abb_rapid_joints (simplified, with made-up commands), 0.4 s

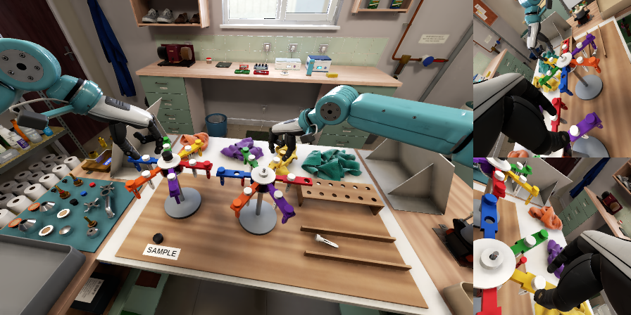R joints 99 29 -96 83 90 -49 10, 575 -62 278, -1 2 -100, 69 72 1, 18, tips 15 23 124, 15 70 126, 6 43 74. L joints 82 71 -55 114 104 -76 -13, 422 268 370, 1 0 -100, -54 84 0, 18, tips 15 -24 124, 15 -70 125, 6 -43 74. Torso joints 366. Base. Head 8 41. Camera 133 12 631, 75 10 -65, 14 -99 0
T_ROB_R: MoveAbsJ [99.5,28.6,-96.1,82.8,89.6,-49.3,9.8], v10, fine, tool0;
T_ROB_R: g_MoveTo 18.3;
T_ROB_R: Set_thumb [14.8,23.3,124.5];
T_ROB_R: Set_index [15.2,70.2,125.7];
T_ROB_R: Set_middle [6.2,42.9,73.6];
T_ROB_L: MoveAbsJ [81.9,71.0,-54.7,114.5,104.3,-76.4,-13.3], v10, fine, tool0;
T_ROB_L: g_MoveTo 17.8;
T_ROB_L: Set_thumb [15.0,-23.8,124.0];
T_ROB_L: Set_index [14.9,-69.9,124.9];
T_ROB_L: Set_middle [6.4,-43.4,73.9];
Set_torso [365.9];
Set_base [0.0,0.0,0.0];
Set_head [7.9,40.8];

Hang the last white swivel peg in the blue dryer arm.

T_ROB_R: MoveAbsJ [104.1,42.8,-94.6,97.8,93.6,-53.2,7.1], v300, fine, tool0;
T_ROB_R: g_MoveTo 18.5;
T_ROB_R: Set_thumb [14.9,22.8,124.2];
T_ROB_R: Set_index [15.1,70.6,125.5];
T_ROB_R: Set_middle [6.2,43.1,73.9];
T_ROB_L: MoveAbsJ [81.6,71.1,-54.9,114.5,104.2,-76.2,-13.4], v10, fine, tool0;
T_ROB_L: Set_thumb [15.1,-23.6,124.0];
T_ROB_L: Set_index [14.7,-69.7,124.9];
T_ROB_L: Set_middle [6.3,-43.7,73.7];
Set_torso [367.5];
Set_base [-0.1,-0.1,0.0];
